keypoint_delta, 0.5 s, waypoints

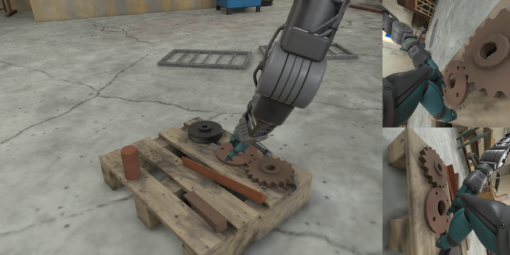R 161 610 1043, -54 83 15, -27 0 -96, 42, tips 15 7 125, 15 85 126, 6 44 75, -10 40 66. L 117 607 923, -51 82 26, -44 1 -90, 42, tips 15 -8 125, 14 -86 125, 6 -44 74, -10 -40 66. Base. Camera 780, -2 48 88, 100 4 0

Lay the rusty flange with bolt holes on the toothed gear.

R497536492t500500500i500500500r500500500 L500537513502500503498500495t500500500i500500500m500500500r500500500 B500500500
